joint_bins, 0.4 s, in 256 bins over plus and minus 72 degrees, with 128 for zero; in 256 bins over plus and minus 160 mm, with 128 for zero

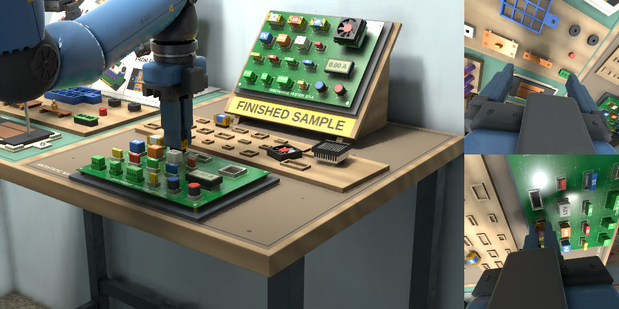R joints -5 1 103 0 -104 100, 440 -187 865, 0 0 -100, -100 9 0, 13. L joints -5 16 101 0 -111 13, 532 174 957, 9 -1 -100, 14 -99 2, 94. Torso joints 747. Base. Camera -413 -874 1217, 78 53 -33, 56 -83 -2

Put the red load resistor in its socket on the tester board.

128 128 126 128 130 128 0 128 128 128 128 128 128 255 128 128 128 128
